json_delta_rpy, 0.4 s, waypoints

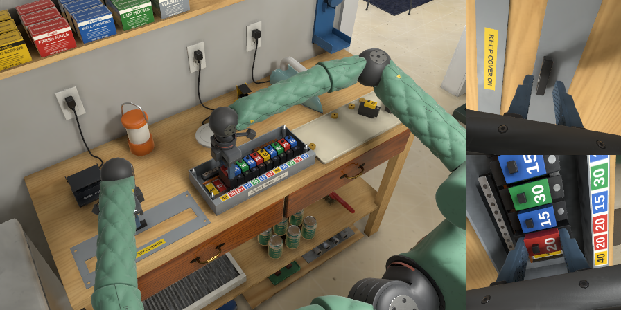R 699 259 75, 0 0 -100, -100 3 0, 41. L 714 587 54, 0 0 -100, 100 -4 0, 28. Base. Camera -67 719 1066, 59 -37 -72, -56 -83 -3

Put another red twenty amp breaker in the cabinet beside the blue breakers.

{"right": {"position": {"x": -0.2, "y": 0.1, "z": -18.6}, "grip": 0.29}, "left": {"position": {"x": 0.1, "y": -0.1, "z": 0.0}}}
